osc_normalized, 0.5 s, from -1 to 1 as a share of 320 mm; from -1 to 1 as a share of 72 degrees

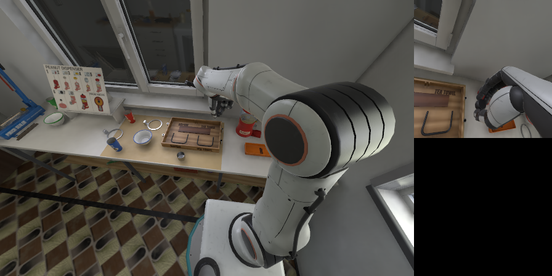R 617 173 1059, -1 0 -100, 88 -48 -1, 22, tips 21 43 177, 33 85 177, 8 86 178, -14 61 79, -31 59 73. Base. Camera 16 166 1589, 61 7 -79, 11 -99 0

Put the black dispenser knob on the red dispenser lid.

[0.116, -0.337, 0.106, 0.000, -0.002, -0.058, 0.89, 0.000, 0.000, 0.000, 0.000, 0.000, 0.000, 0.000, 0.000, 0.000, 0.000, 0.000, 0.000, 0.000, 0.000, 0.000, 0.000, 0.000, 0.000]
